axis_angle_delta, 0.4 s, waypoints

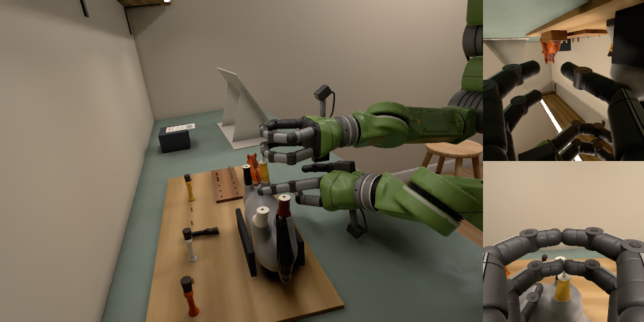R 567 -204 186, 99 -14 3, -14 -99 0, 0, tips 19 -8 130, 18 5 130, -18 7 130, -18 -8 130. L 488 -214 80, 32 -92 -21, 95 32 6, 21, tips 18 4 145, 18 -33 147, -18 -33 146, -18 109 122. Base. Camera 733 260 359, -24 -89 -38, -94 31 -12

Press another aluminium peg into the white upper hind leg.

right position: 0.1 0.0 -0.3; rotation: 0.10 0.99 -0.09 0.1; thumb: 0.0 0.1 -0.1; index: 0.0 -0.2 -0.2; middle: 0.0 -0.3 -0.1; ring: 0.0 0.3 -0.1
left position: -0.3 0.1 -1.4; rotation: -0.23 0.97 -0.01 4.8; gripper: 2.2; thumb: 0.0 0.0 0.0; index: 0.0 0.0 0.0; middle: 0.0 0.0 0.0; ring: 0.0 -0.3 0.3
base: 0.0 0.0 0.0
